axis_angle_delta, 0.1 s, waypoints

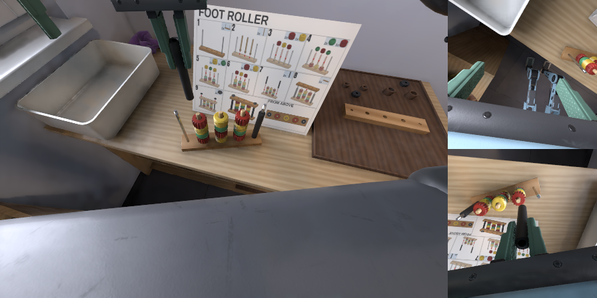R 465 46 1045, -1 0 -100, 5 100 0, 16. L 498 295 1085, -9 0 -100, 0 -100 0, 110. Base. Head -6 63. Camera 203 -6 1204, 45 -4 -89, -10 -100 0

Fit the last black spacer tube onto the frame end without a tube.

right position: -0.3 3.5 -0.6; rotation: 0.81 -0.36 0.46 0.6; gripper: 1.1
left position: 0.0 0.0 0.0; rotation: -0.02 -0.95 0.33 0.1
base: 0.0 0.1 0.0
head: 0.2 -0.1
